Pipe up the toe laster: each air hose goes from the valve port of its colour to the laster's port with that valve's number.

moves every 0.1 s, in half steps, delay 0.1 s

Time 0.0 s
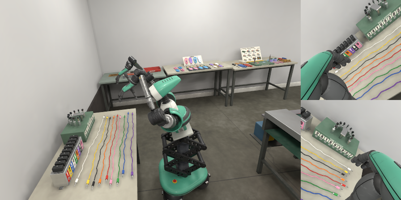C524 R428627643501600500400501499096t515488623i521606624m504606625r487607622l472604602e485635697 L449632556499600500600501501096t515512623i521394624m504394625r487393622l472396602e498646505

hold
Rm500498500
Ri498500500m500481499r500489501l500498501
Ri496500500m500456485r500458494l502476507
Ri495500500m502445462r502436467l506446496
Rm502458456r503449447l507439468
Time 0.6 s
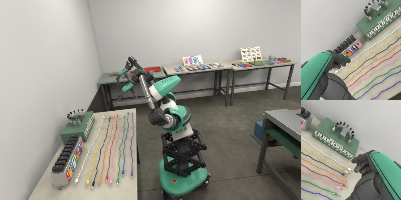C524 R428627643501600500400501499081t515488623i517606624m504562610r488563614l474578609e485635697 L449632556499600500600501501096t515512623i521394624m504394625r487393622l472396602e498646505

Ri498500500m502482468r502476456l504462454
Rl502488463
Rm500499494l500500483
Ri500499500m500500496r500501495l501500494
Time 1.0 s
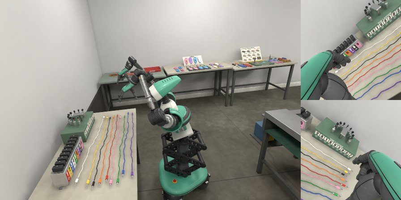C524 R428627643501600500400501499072t515488623i516605624m506544578r490539570l479539562e485635697 L449632556499600500600501501096t515512623i521394624m504394625r487393622l472396602e498646505

R503500507t500506501i500494501
R507500519t500511501i499489501m500500498
R506498522t500512501i499485498r500500499
Rt500511499i500486492
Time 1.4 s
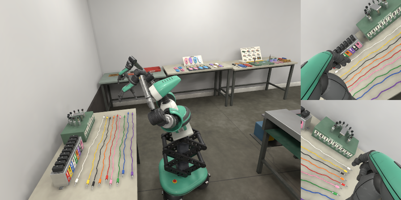C524 R429627646501600500400501499056t515498624i515593625m506544574r490540566l479539559e486636700 L449632556499600500600501501096t515512623i521394624m504394625r487393622l472396602e498646505

Rt500511493i500487485
Rt500513485i501489485
Rt500511484i501490491
Rt501509489i502490497 L503496501
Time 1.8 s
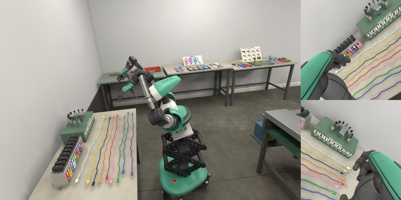C524 R429627646501600500400501499031t516514612i516576608m506544574r490540566l479539559e486636700 L449632556500600500600500501096t515512623i521394624m504394625r487393622l472396602e498646505

R503492501t501511495i501490500 L504490500
R505482502t501510498i501489500e497488499 L504482500e506484499
R506472499501500502500t501511499i500494500e498478501 L504474500e508472498
R508464498i501496499e503468501 L507464501501500502500e508464498
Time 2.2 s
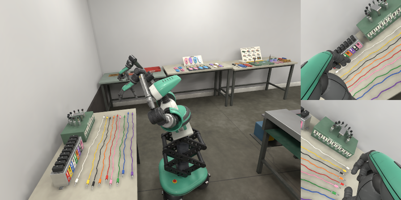C524 R430623646500600501400500499014t517525607i517565608m506544574r490540566l479539559e486633699 L450628556499600500600501501096t515512623i521394624m504394625r487393622l472396602e499643505

R504460500t501505500e504464498 L504462500e504464500
R503452501t500499499i501494498r500500499e506456495 L502454499e502458504
R500448500t500494500i500499500r500500499e507452492 L500448500498500501500e499454507
R500448500t500501500r501500500e507452492 L501448502e502454508
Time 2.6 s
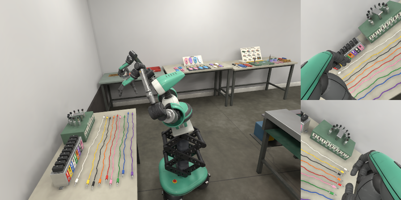C524 R431613646500600501400500499010t517528606i518561607m506544574r490540566l479539559e487623698 L451618556498600500600502501096t515512623i521394624m504394625r487393622l472396602e500633506

R500454500t501509497i501493497m500500499r500500499l500500499e510456497 L500456500e504456503
R500458500t502521491i503483490m500500497r500500497l500500498e511456499 L500458500e505458502
R500458500t503525486i505478485l501500497e510456497 L500458500e505458502
R498458501t499495503i498508504m500500502r500500501l500500501e508458498 L500458500e504460503
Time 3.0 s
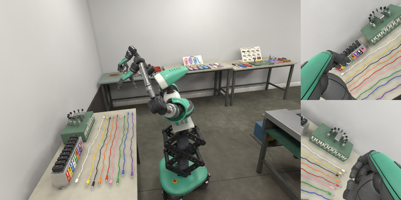C524 R431603646500600501400500499000t518540602i521552602m506544572r490540564l479539558e489613697 L451608556498600499600502501096t515512623i521394624m504394625r487393622l472396602e501624507

R498458501m500500503e508458498 L500456500e504460503
R500456500m500500502l500500502e509456496 L500456500e504458505
R500460500e508458498 L500460500e505460502
R499458498e508458498 L498460501e505460502
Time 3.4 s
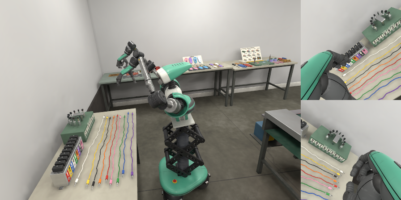C524 R431593646500600501400500499006t517532606i518562608m506544574r490540566l479539559e491604696 L451598556498600499600502501096t515512623i521394624m504394625r487393622l472396602e501615508

R497456499e507456497 L498456501e504458503
R498456501e509456496 L498456501e504458505
R500460500e508460498 L500460500e504462503
R500460500e505460497 L500460500e502462504
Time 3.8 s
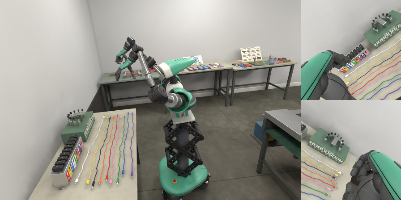C524 R431584646500600501400500499006t517532606i518562608m506543574r490540566l479539559e493594695 L450589556498600499600502501096t515512623i521394624m504394625r487393622l472396602e502605509

R498458501e505458497 L498458501e502460504
R497458499e505458497 L497458499e504458503
R499456498e506456495 L499456498e504456503
R500458500e505458497 L500458500502500499500e504458503
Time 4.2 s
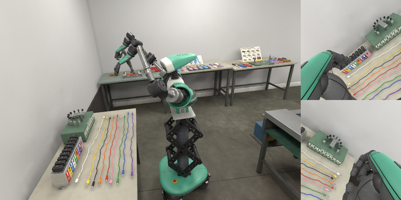C524 R430575646500600501400500499006t517532606i518562608m506543574r490540566l479539559e494584693 L450580556498600499600502501096t515512623i521394624m504394625r487393622l472396602e503596510

R498458501e505458497 L498458501e502460504
R498458501e503458496 L498460501e502460504
R498460501e503460496 L498460501e502458504
R498460501e503460496 L498460501e500460504
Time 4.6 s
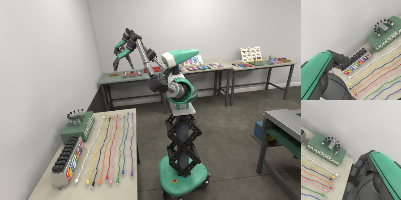C524 R430566646500600501400500499006t517532606i518562608m506543574r490540566l479539559e495575693 L450571556499600500600501501096t515512623i521394624m504394625r487393622l472396602e503587510

R497460499e503460496 L498462501e500462504
R499464498e502462499 L500462500499500498500e501462502
R500470500499500498500e500466504 L499468498e502464499
R498476501e497470508 L499476498e503470492
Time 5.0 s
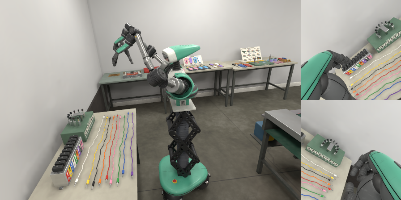C524 R430558646501600501400501499006t517532606i518562608m506543574r490540566l479539559e495567692 L449563556500600500600500501096t515512623i521394624m504394625r487393622l472396602e503579511

R498484501e498482505 L498484501e504482494
hold
hold
hold
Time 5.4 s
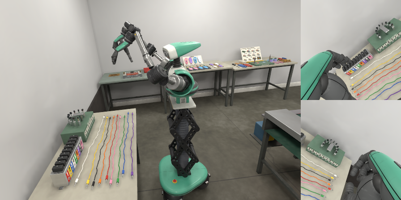C524 R429557646501600500400501499006t517532606i518562608m506543574r490540566l479539559e495565693 L449561556500600500600500501096t515512623i521394624m504394625r487393622l472396602e504577510

hold
hold
hold
B502502503
B505508511
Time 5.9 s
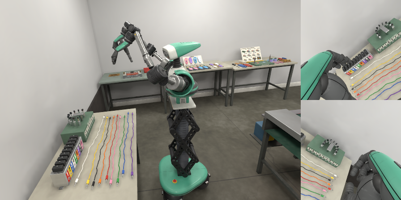C524 R429556646501600500400501499006t517532606i518562608m506543574r490540566l479539559e494565693 L449561556500600500600500501096t515512623i521394624m504394625r487393622l472396602e504577510

B509515520
B514522529
B518528537
B521534545
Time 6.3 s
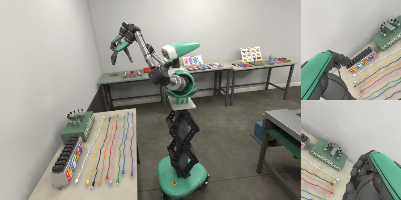C524 R423556631500600500400500492006t517532606i518562608m506543574r490540566l479539559e483565679 L450560543499600499600501508096t515512623i521394624m504394625r487393622l472396602e507577497

B524539552
B526544559
B529549564
B531553569
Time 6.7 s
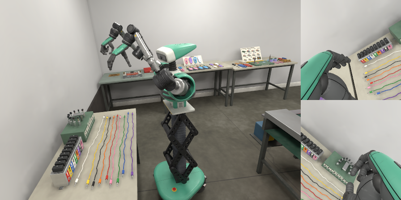C524 R411556591501600500403501476006t517532606i518562608m506543574r490540566l479539559e462565647 L452561508500600499597500525096t515512623i521394624m504394625r487393622l472396602e517577472

B532556574
B533559578
B535561579
B535562580
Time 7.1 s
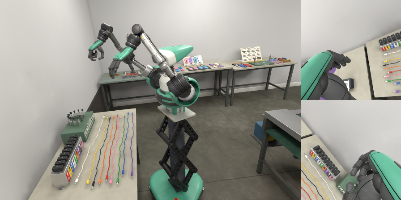C524 R407557534501600501411501454006t517532606i518562608m506543574r490540566l479539559e443565599 L465561463500600499589500546096t515512623i521394624m504394625r487393622l472396602e538577442

L506498499 B535561580
B534560580
B534559578
R504496505 B533557575
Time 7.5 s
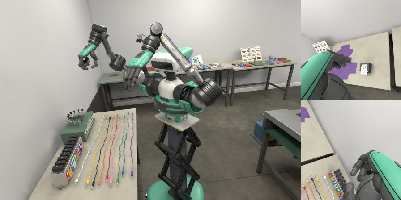C524 R417556474501600501425501434006t517532606i518562608m506543574r490540566l479539559e436565547 L490561419500600500575500566096t515512623i521394624m504394625r487393622l472396602e565577417

B531554570
B529550565
B527545560
B525540554
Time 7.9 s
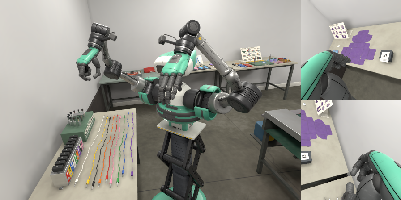C524 R437556425500600501440501420006t517532606i518562608m506543574r490540566l479539559e440565503 L521561386500600500560500580096t515512623i521394624m504394625r487393622l472396602e593577402

B521535547
B518529539
B514522530
B511516521
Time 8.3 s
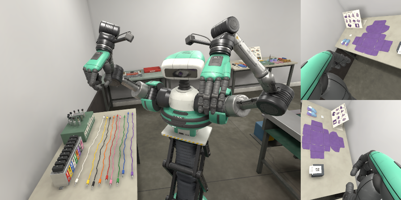C524 R455556397500600501451501413006t517532606i518562608m506543574r490540566l479539559e447565477 L543561370500600500548500588096t515512623i521394624m504394625r487393622l472396602e611577395

B506509513
hold
hold
hold
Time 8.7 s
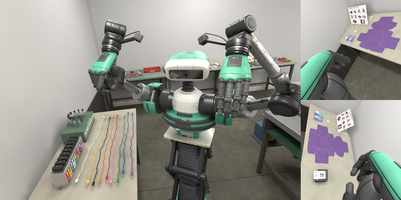C524 R460556391500600501454501411006t517532606i518562608m506543574r490540566l479539559e449565472 L549561367500600500546500589096t515512623i521394624m504394625r487393622l472396602e614577395

hold
hold
hold
hold
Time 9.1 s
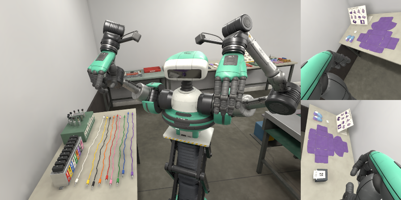C524 R459556392500600501454501411006t517532606i518562608m506543574r490540566l479539559e448565472 L548561368500600499546500589096t515512623i521394624m504394625r487393622l472396602e614577395

hold
hold
hold
hold
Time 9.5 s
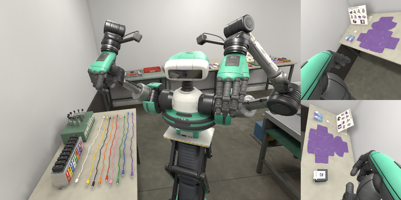C524 R459556392500600501454501411006t517532606i518562608m506543574r490540566l479539559e448565472 L548561368500600500546500589096t515512623i521394624m504394625r487393622l472396602e614577395

R503502496
R504508494500500496500
R505516491500500491500
R506524488500500487500
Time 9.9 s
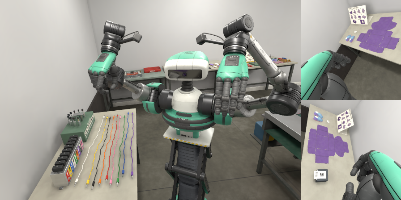C524 R460557391502600501454502411006t517532606i518562608m506543574r490540566l479539559e448566472 L548561368500600500546500589096t515512623i521394624m504394625r487393622l472396602e614577395

R509530487502500481500
R512536483502500477500
R516542481502500472500
R517548481502502468500
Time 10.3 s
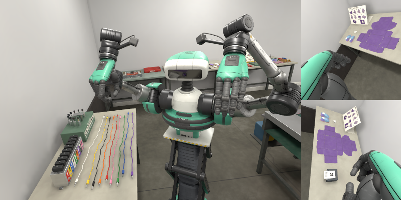C524 R463565388517599502455510411006t517532606i518562608m506543574r490540566l479539559e444571470 L548561368500600500546500589096t515512623i521394624m504394625r487393622l472396602e614577395

R520552482505504464500e476546487
R521556483505506460500e473552486
R522558485507506455500e472556489
R523556489510508451500e473560491
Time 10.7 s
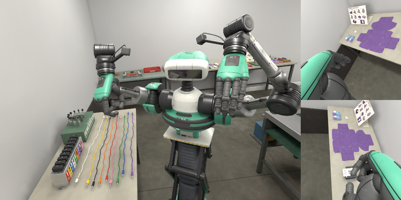C524 R468576384544590504457525413006t517532606i518562608m506543574r490540566l479539559e439582467 L548561368500600500546500589096t515512623i521394624m504394625r487393622l472396602e614577395

R525556492513510449500e475562494
R522556496516514446500e473568500
R521554499521516441500e475574503
R517550503524516440500e477578511
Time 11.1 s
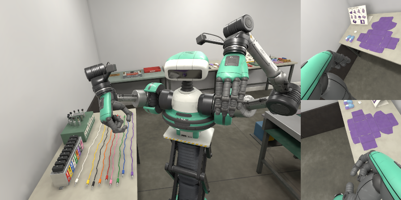C524 R475588383576565507464550421006t517532606i518562608m506543574r490540566l479539559e433597467 L548561368500600500546500589096t515512623i521394624m504394625r487393622l472396602e614577395

R513548509528518438500e476580514
R510544511532520436500e481584520
R505540515536522436500e483580528
R498540519540522436500e486582536
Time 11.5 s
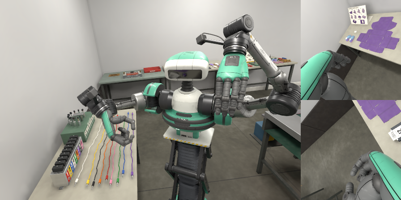C524 R479596385598522504485579440006t517532606i518562608m506543574r490540566l479539559e429614471 L548561368500600500546500589096t515512623i521394624m504394625r487393622l472396602e614577395

R491536522544522435500e489578541
R485534525547522436500e493576545
R482534527551520436500e496574553
R477534526553518435500e499568558
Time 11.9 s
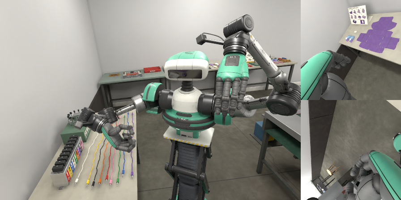C524 R477602389596475485520593470006t517532606i518562608m506543574r490540566l479539559e427631482 L548561368500600500546500589096t515512623i521394624m504394625r487393622l472396602e614577395

R472532525556518436500e503560561
R466528521558518432500e508556563
R460522513559520428500e512552563
R447522501558524421500e515550559
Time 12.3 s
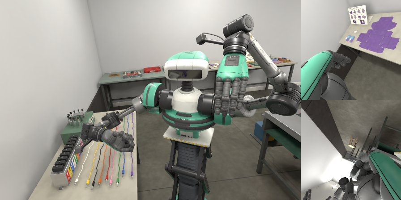C524 R469607393570445454563578503006t517531606i518562608m506543574r490540566l479539559e428643496 L548561368500600500546500589096t515512623i521394624m504394625r487393622l472396602e614577395

R430524489559526414500e520550557
R410530479560530407500e526548554
R389542478560534398500e529546555
R373562485557536393500e532544558
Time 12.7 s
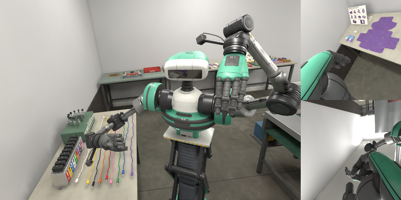C524 R450613388517446418598519508006t517531606i518562608m506543574r490540566l479539559e433653508 L548561368500600500546500589096t515512623i521394624m504394625r487393622l472396602e614577395

R366584498554536390500e537540558
R365600514548536388500e539534559
R369618532544538388500e540528561
R378632552541540392500e538524561
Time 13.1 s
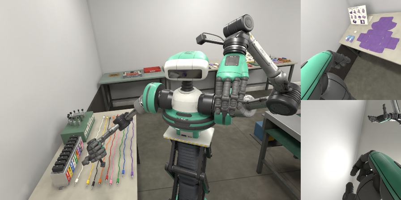C524 R419634389465493407578443475006t517531606i518562608m506543574r490540566l479539559e440660521 L548561368500600500546500589096t515512623i521394624m504394625r487393622l472396602e614577395

R391638568534540395500
R405640583527542398500
R420638596525544404500
R435634604522546412500
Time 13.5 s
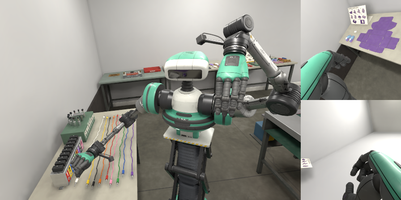C524 R396666405456548424507418444006t517531606i518562608m506543574r490540566l479539559e447662534 L548561368500600500546500589096t515512623i521394624m504394625r487393622l472396602e614577395

R451624610518548418500e535498550
R464614615516548426500e532492549
R473602615515548433500e531490545
R483592612513546438500e528488540
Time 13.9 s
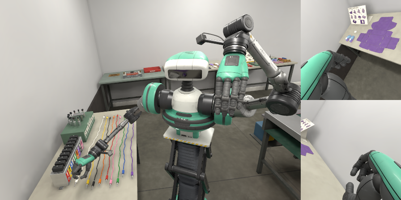C524 R386693430473579445442441443006t517531606i518562608m506543574r490540566l479539559e454660545 L548561368500600500546500589096t515512623i521394624m504394625r487393622l472396602e614577395

R492578608512544446500e524486537
R497566601512542455500e520486533
R502556592511540462500e518486529
R507546583510536466500e516486524
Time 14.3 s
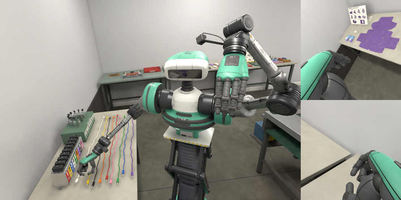C524 R385710454491590458410474465006t517531606i518562608m506543574r490540566l479539559e459656553 L548561368500600500546500589096t515512623i521394624m504394625r487393622l472396602e614577395

R506536573509530472500e514486520
R507528561508524479500e510488517
R507522548506520484500e507490514
R506514535505516487500
